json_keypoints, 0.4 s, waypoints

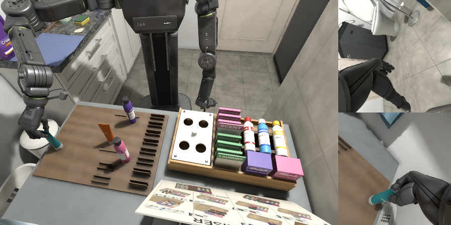R 589 -395 896, -5 -14 -99, 95 -31 -1, 4, tips 12 31 105, 20 46 106, 5 48 105, -9 35 51, -18 34 46. L 83 318 392, -47 -15 -87, 25 -97 3, 81, tips 13 10 103, 18 -89 104, 3 -90 105, -11 -90 102, -24 -88 86. Base. Camera 953 52 1428, -63 -1 -78, 3 100 -4
{"right": {"points": [595.8, -377.3, 1014.4, 578.0, -390.9, 895.9, 600.7, -398.3, 895.7], "thumb": [12.4, 30.9, 105.1], "index": [20.1, 46.5, 105.8], "middle": [5.5, 48.3, 105.2], "ring": [-8.7, 34.6, 50.6], "little": [-17.9, 33.8, 45.6]}, "left": {"points": [139.5, 336.1, 496.2, 95.6, 269.7, 393.2, 70.8, 367.2, 390.1], "thumb": [12.6, 10.4, 103.3], "index": [17.7, -89.0, 104.3], "middle": [3.3, -89.5, 105.2], "ring": [-10.5, -90.1, 102.1], "little": [-23.7, -87.9, 85.7]}, "base": [0.0, 0.0, 0.000]}

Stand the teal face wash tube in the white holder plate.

{"right": {"points": [596.2, -364.3, 1102.6, 580.2, -378.5, 984.1, 599.2, -384.6, 983.9], "thumb": [13.3, 37.8, 102.3], "index": [19.1, 42.0, 104.2], "middle": [5.2, 45.5, 103.9], "ring": [-8.9, 34.8, 50.5], "little": [-17.1, 33.9, 46.3]}, "left": {"points": [139.4, 336.1, 496.3, 95.6, 269.7, 393.3, 70.8, 367.2, 390.2], "thumb": [12.6, 10.3, 103.3]}, "base": [-0.1, 0.1, 0.000]}
